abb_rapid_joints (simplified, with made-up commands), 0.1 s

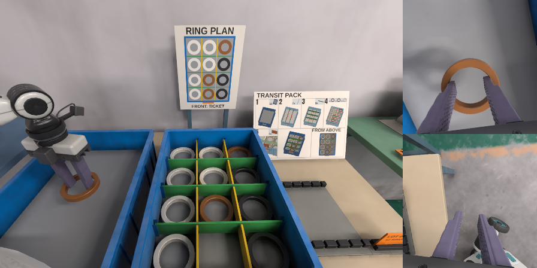R joints 110 84 -96 111 -83 102 -79, 370 -430 955, 0 0 -100, -96 -29 0, 28. L joints 80 106 -82 118 91 -88 32, 285 506 873, 0 1 -100, 34 -94 -1, 48. Torso joints 305. Base. Camera 148 41 1290, 72 38 -58, 47 -89 0
T_ROB_R: MoveAbsJ [110.4,83.8,-96.1,110.7,-83.1,102.3,-79.2], v10, fine, tool0;
T_ROB_R: g_MoveTo 28.1;
T_ROB_L: MoveAbsJ [80.4,105.7,-82.0,117.5,90.8,-87.7,32.1], v10, fine, tool0;
T_ROB_L: g_MoveTo 48.0;
Set_torso [305.2];
Set_base [0.0,0.0,0.0];

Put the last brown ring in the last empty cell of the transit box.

T_ROB_R: MoveAbsJ [110.3,83.9,-96.2,110.8,-83.2,102.1,-79.3], v10, fine, tool0;
T_ROB_L: MoveAbsJ [83.6,101.9,-80.3,124.3,92.6,-92.2,42.5], v400, fine, tool0;
T_ROB_L: g_MoveTo 50.6;
Set_torso [306.6];
